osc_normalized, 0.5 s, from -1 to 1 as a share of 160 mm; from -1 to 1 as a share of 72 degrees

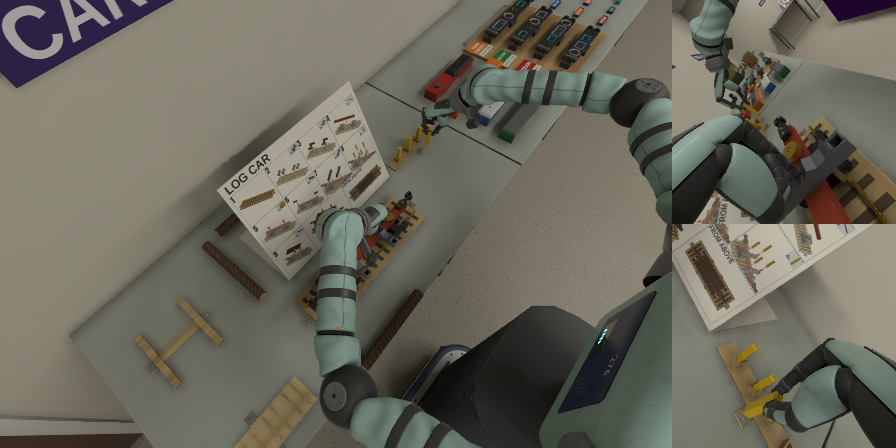R 609 -377 955, 1 -1 -100, 94 35 1, 0, tips 12 29 104, 13 47 106, 6 37 55. L 533 -52 948, 4 -18 -98, -2 98 -18, 0, tips 18 -37 67, 15 -39 104, 5 -37 62. Base. Camera 301 310 1711, 36 -34 -87, -74 -67 -4

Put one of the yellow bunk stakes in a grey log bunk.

[-0.364, 0.635, 0.172, -0.006, -0.001, 0.313, 1.00, 0.000, 0.000, 0.000, 0.000, 0.000, 0.000, 0.000, 0.007, -0.009, 0.000, 0.000, 0.000, 0.000, 0.000, 0.000, 1.00, 0.000, 0.000, 0.000, 0.000, -0.009, 0.007, 0.000, 0.000, 0.000, 0.000, 0.000, 0.000]
